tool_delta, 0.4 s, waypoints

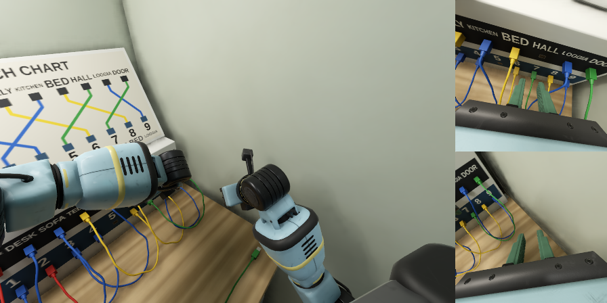R 17 418 401, -27 73 63, 92 1 39, 25. L -240 438 427, -54 75 38, 57 0 82, 25. Base. Head -22 34. Camera 604, 0 56 83, 100 0 0

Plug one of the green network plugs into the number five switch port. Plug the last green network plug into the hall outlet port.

R502485500495500504500 L476417452515500484500 B500500500 E501501
